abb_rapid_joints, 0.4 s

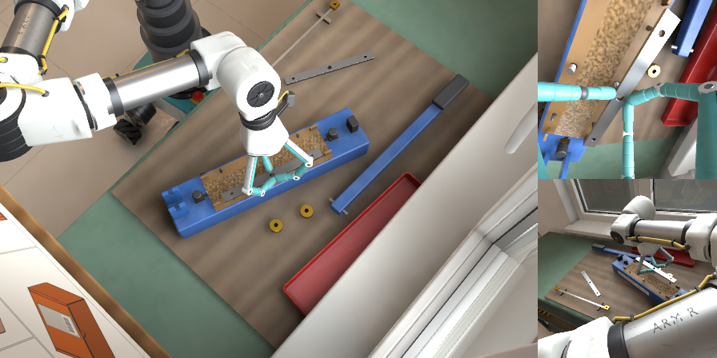R joints 130 60 -122 129 84 -79 96, 565 -292 83, 22 -13 -97, 84 -48 26, 11, tips 0 -23 166, 4 4 167, -5 4 167. Torso joints 238. Base. Camera 818 -594 1136, -24 27 -93, 82 57 -5
MoveAbsJ [129.7,60.3,-122.2,129.2,83.7,-78.9,96.2], vmax, fine, tool0;
g_MoveTo 10.5;
Set_thumb [0.0,-22.7,166.3];
Set_index [4.5,3.9,166.8];
Set_middle [-5.0,3.9,167.2];
Set_torso [238.4];
Set_base [0.0,0.0,0.0];

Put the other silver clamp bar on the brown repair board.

MoveAbsJ [127.4,62.5,-124.4,117.4,84.8,-75.1,78.4], vmax, fine, tool0;
g_MoveTo 0.0;
Set_thumb [0.0,-18.7,164.9];
Set_index [0.3,0.0,164.0];
Set_middle [-0.2,0.0,163.5];
Set_torso [236.0];
Set_base [0.1,0.0,0.0];
